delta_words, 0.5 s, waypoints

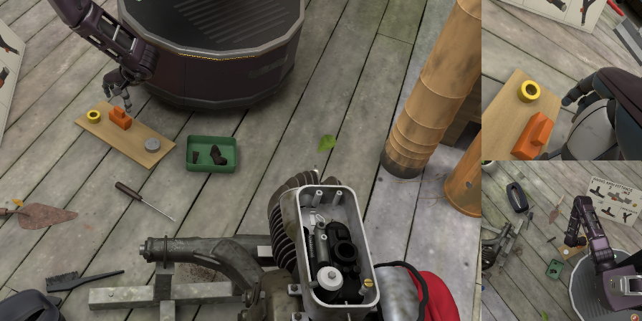R -210 940 958, 3 100 -2, -76 4 65, 42, tips 13 2 105, 12 77 105, 6 37 62, -8 33 55, -18 33 50. Base. Camera 1041, 8 76 64, 99 -11 0

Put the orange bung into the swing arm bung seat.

R down 11 away 9 tipaway 1 ccw 2 tipleft 2 open 1t500500500i500500500m500500500r500501500l500500500 B500500500
